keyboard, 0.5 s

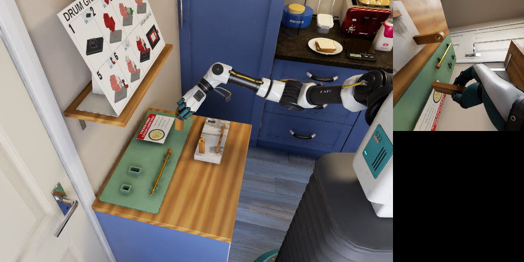R -67 839 955, -67 73 9, -26 -12 -96, 9, tips 16 33 124, 24 58 125, 7 57 125, -10 43 56, -22 42 51. Base. Camera 979, 0 70 72, 100 0 0

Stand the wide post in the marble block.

> a1 f1 x9 B -18 8 -4.9
